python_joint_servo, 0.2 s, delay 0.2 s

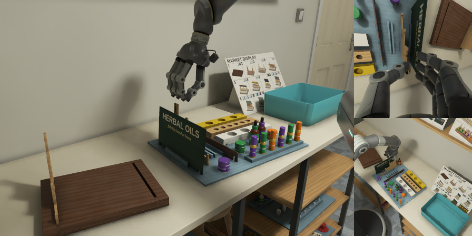R joints 56 41 27 92 -13 57 -105, 596 -280 217, 20 27 -94, 56 76 33, 16, tips 0 -21 176, 30 18 178, 0 18 178, -30 18 178. Torso joints 818. Base. Camera 297 629 475, 32 -89 -34, -94 -34 0
arm.servo_j([0.971, 0.722, 0.471, 1.607, -0.220, 0.999, -1.833])
arm.gripper.move(0.016)
arm.move_thumb(0.000, -0.021, 0.176)
arm.move_index(0.030, 0.018, 0.178)
arm.move_middle(0.000, 0.018, 0.178)
arm.move_ring(-0.030, 0.018, 0.178)
torso.move(0.818)
base.move(0.000, 0.000, 0.000)

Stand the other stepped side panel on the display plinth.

arm.servo_j([0.967, 0.744, 0.466, 1.610, -0.217, 0.970, -1.828])
